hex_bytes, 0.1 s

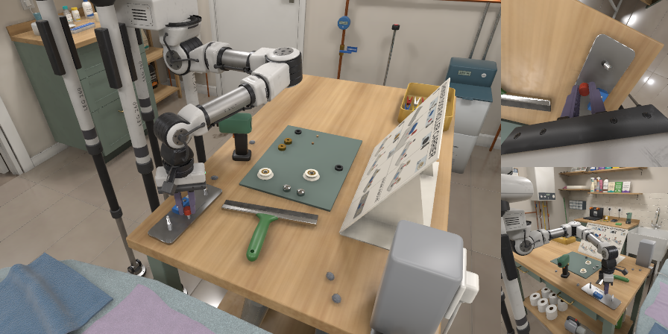R -178 588 651, 0 100 0, -99 0 -13, 18. Base. Camera 628, -2 58 81, 100 3 0

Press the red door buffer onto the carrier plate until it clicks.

801800810800800800FFF800800800
